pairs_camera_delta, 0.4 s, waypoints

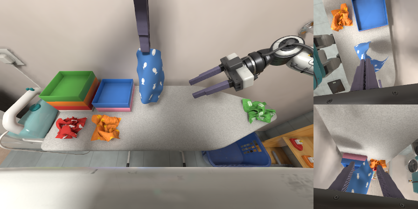R 152 -66 422, -82 34 47, 1 82 -57, 61. L -31 -161 287, 0 58 82, 7 -82 57, 2. Base. Head 0 55. Camera 1345, 0 -57 -82

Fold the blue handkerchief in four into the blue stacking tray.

R: position x=+1 y=+0 z=+0 rotation rx=+0.2 ry=-0.2 rz=-0.5 | L: position x=-5 y=+1 z=+2 rotation rx=+0.0 ry=+6.5 rz=+9.2 grip=+3 | base forward=+0 left=+0 turn_left=+0.0 | head pan=-0.1 tilt=-0.1
